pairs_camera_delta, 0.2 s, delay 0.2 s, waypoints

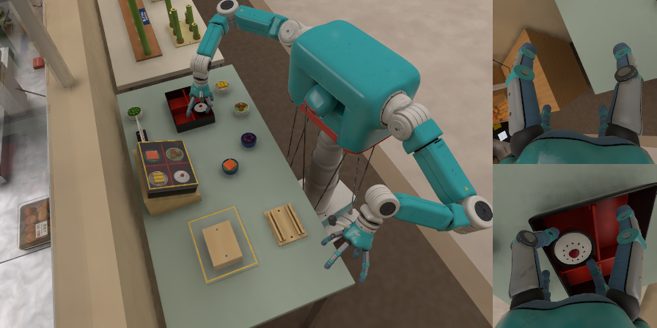R -202 -252 1477, -11 66 74, -79 -52 34, 60, tips 0 -38 123, 76 0 122, 0 36 123, -76 0 121. L 276 276 966, -37 84 41, -57 -55 61, 126, tips 0 73 123, 73 0 123, 0 -73 123, -73 0 123. Base. Camera 1107, -3 -58 -81

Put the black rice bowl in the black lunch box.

R: position x=+1 y=+11 z=+13 rotation rx=+0.0 ry=-0.1 rz=+0.0 grip=-14 thumb thumb_x=+0 thumb_y=+11 thumb_z=-3 index index_x=+1 index_y=+0 index_z=+0 middle middle_x=+0 middle_y=-15 middle_z=-4 ring ring_x=+0 ring_y=+0 ring_z=+0
